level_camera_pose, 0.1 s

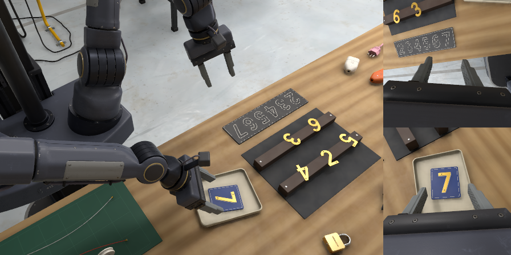R 60 733 401, 65 75 10, 16 -1 -99, 79. L 78 583 659, 32 94 -10, -91 28 -32, 56. Camera 784, 1 77 64, 100 -1 0
R515683350565575510516499401079 L520646415532594490409528468056

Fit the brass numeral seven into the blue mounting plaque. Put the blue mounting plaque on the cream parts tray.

R513675350555583509516500401079
